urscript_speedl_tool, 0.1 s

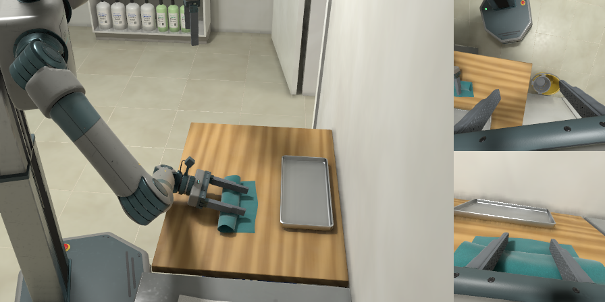R 48 1103 1204, 96 26 -11, -12 0 -99, 89. L -123 748 1668, 0 100 0, -21 0 98, 128. Camera 1128, 0 60 80, 100 0 0

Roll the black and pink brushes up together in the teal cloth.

speedl(in_tool([0.013, -0.001, 0.077, 0.00, 0.00, 0.00]), a=5) # right
rq_move(77) # right
speedl(in_tool([0.000, 0.000, 0.000, 0.00, 0.00, 0.00]), a=5) # left
rq_move(0) # left
